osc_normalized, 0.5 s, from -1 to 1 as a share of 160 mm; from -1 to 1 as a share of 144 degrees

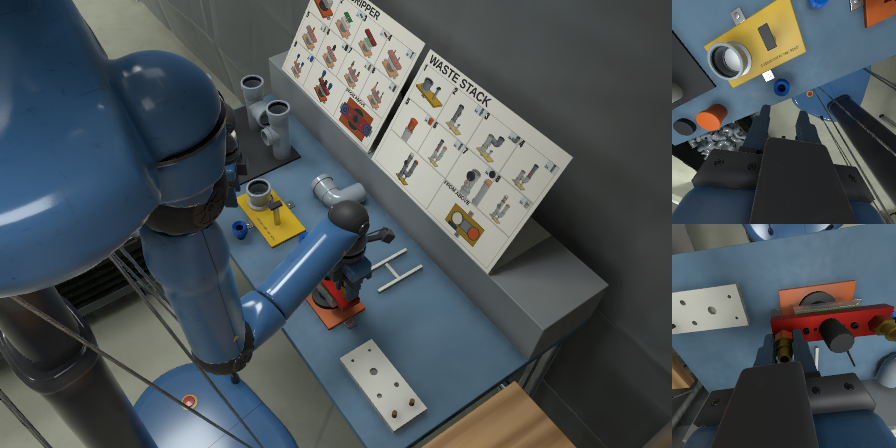R 396 -176 122, 0 0 -100, 11 99 0, 26. L 368 173 161, 0 0 -100, -71 -71 0, 39. Base. Camera -120 -689 1204, 44 47 -77, 72 -69 0

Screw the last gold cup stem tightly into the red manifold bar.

[-0.004, 0.005, -0.053, 0.000, 0.000, 0.000, 1.00, 0.000, 0.000, 0.000, 0.000, 0.000, 0.000, 0.18, 0.000, 0.000, 0.000]
